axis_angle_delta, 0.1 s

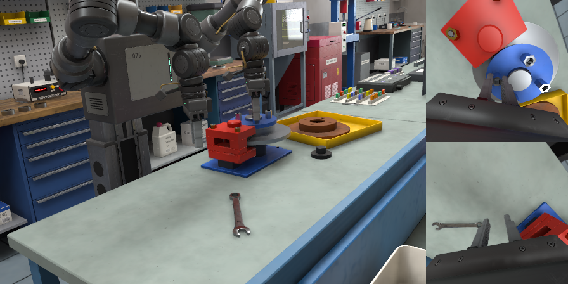R 460 -161 142, 0 0 -100, -79 61 0, 32. L 464 110 151, 0 0 -100, -65 76 0, 18. Base. Camera 1210 -950 459, -63 72 -29, 76 64 -7

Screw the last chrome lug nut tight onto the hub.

right position: 0.0 0.0 0.0
left position: 0.0 0.0 0.0; rotation: -0.01 0.00 -1.00 3.6; gripper: 1.0
base: 0.0 0.0 0.0
